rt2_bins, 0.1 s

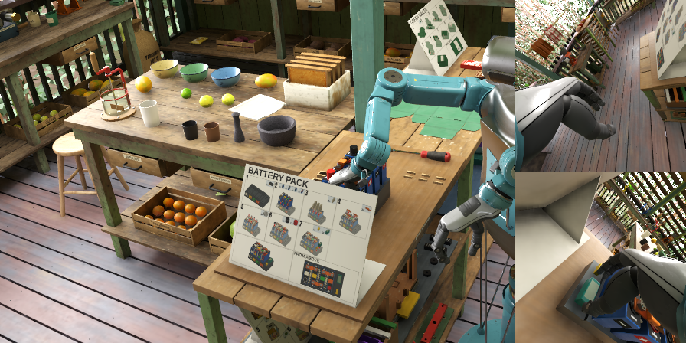R 567 -115 980, -2 0 -100, 76 -65 -1, 64, tips 15 7 125, 21 87 126, 4 86 126. L 449 431 1195, 0 0 -100, -100 -1 0, 43, tips 15 -18 125, 21 -76 126, 5 -76 126. Base. Camera 882 1382 2036, -4 -86 -51, -98 12 -12

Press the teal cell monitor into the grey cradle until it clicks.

0 126 126 145 128 128 128 84 128 128 128 128 128 128 128 128 128 128 128 128 128 128 128 141 128 128 128 128 128 128 128 128 128 128 128 128
